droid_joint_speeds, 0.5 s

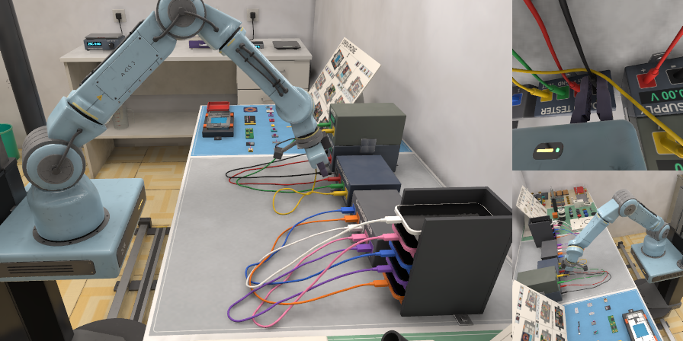R joints -25 43 -19 95 15 23 -9, 674 124 40, 42 0 -91, 0 100 0, 9. Torso joints 489. Base. Camera 461 -761 532, 4 87 -48, 100 -4 0

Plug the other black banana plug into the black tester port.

[0.00, 0.07, -0.05, -0.14, 0.04, 0.10, -0.08, 1.00, 0.001, 0.000, 0.000, 0.000]
